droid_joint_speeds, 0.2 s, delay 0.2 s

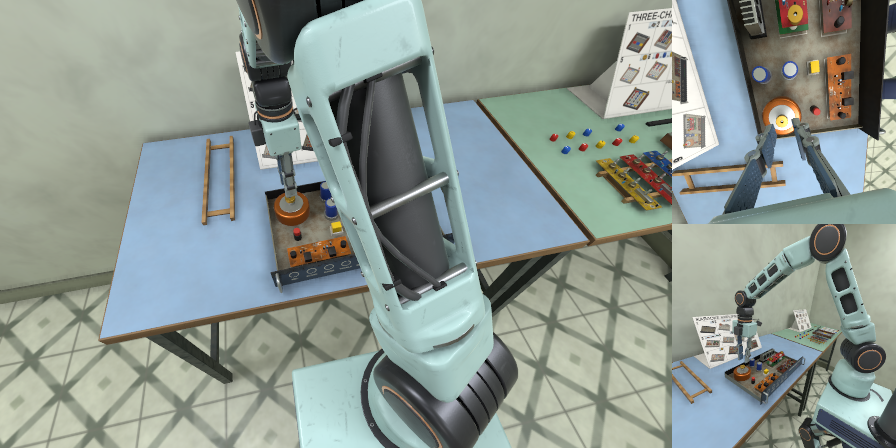R joints -31 27 -20 104 12 52 87, 493 126 130, 0 0 -100, -99 -15 0, 30. Torso joints 318. Base. Camera -8 120 645, 57 -12 -81, -21 -98 0

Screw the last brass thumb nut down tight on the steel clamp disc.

[-0.12, -0.50, -0.06, 0.22, -0.21, 0.24, 0.15, 0.57, 0.000, 0.000, 0.000, 0.00]
